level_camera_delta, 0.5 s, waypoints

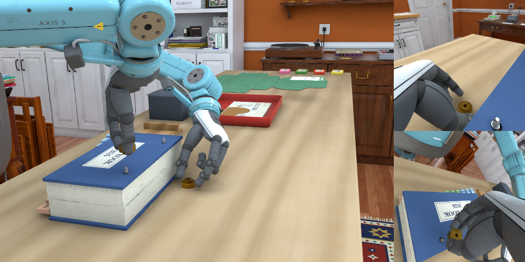R -114 189 608, 0 100 0, -35 0 94, 17, tips 15 30 124, 23 61 125, 6 64 125. L -18 289 717, -46 77 -45, -68 2 73, 23, tips 15 -21 124, 15 -73 126, 6 -43 74. Base. Camera 309, -1 27 96, 100 2 0

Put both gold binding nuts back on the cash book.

R500500500500500500485t500509497i500496499m500493497 L501507501500500500499t500500500i500500500m500500500 B500500500
